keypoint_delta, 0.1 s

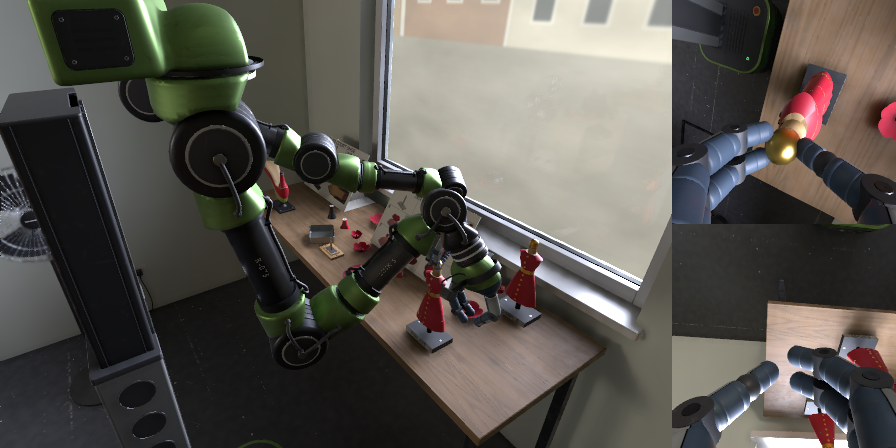R 255 550 602, 13 98 11, -66 0 75, 7, tips 0 -13 145, 12 11 146, -12 11 147. L 275 659 943, -24 95 -20, 70 31 64, 17, tips 0 16 145, 12 -17 146, -12 -18 146. Base. Camera 1737, -1 49 87, 100 2 0

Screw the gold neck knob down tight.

R500500500503500496497500503t500500500i500500501m500500500 L510499483479497512490506548t500493498i500505498m500505498 B500500500
